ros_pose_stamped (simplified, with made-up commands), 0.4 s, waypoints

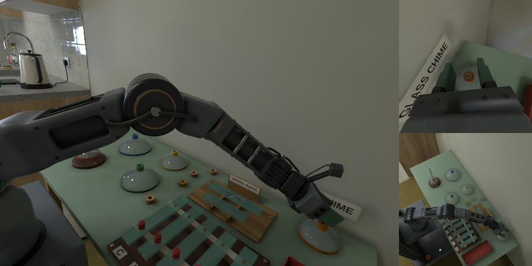R 632 -462 90, 44 -74 -50, -86 -51 -1, 46. Camera 84 -444 439, 73 58 -36, 64 -76 8
pose: {position: {x: 0.6322, y: -0.4619, z: 0.0896}, orientation: {x: 0.753, y: -0.430, z: 0.434, w: 0.245}}
gripper: {position: 0.0457}

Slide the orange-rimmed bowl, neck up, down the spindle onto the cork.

pose: {position: {x: 0.6309, y: -0.4618, z: 0.0621}, orientation: {x: 0.753, y: -0.430, z: 0.435, w: 0.245}}
